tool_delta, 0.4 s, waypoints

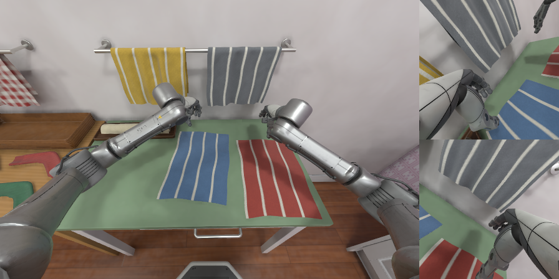R 257 482 560, 0 98 21, 0 -21 98, 104, tips 9 -10 133, 25 112 135, 7 113 136, -11 113 132. L -75 473 594, 6 99 13, -42 14 -90, 54, tips 13 -16 134, 25 -86 136, 6 -86 135, -11 -87 132. Base. Head 0 46. Camera 1426, 0 72 69, 100 0 0

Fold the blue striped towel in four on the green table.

R525484499501501491487t502510501i500492501m500492500r500492500 L494505503498501508495t500496500i500502500m500501500r500502500 B500500500
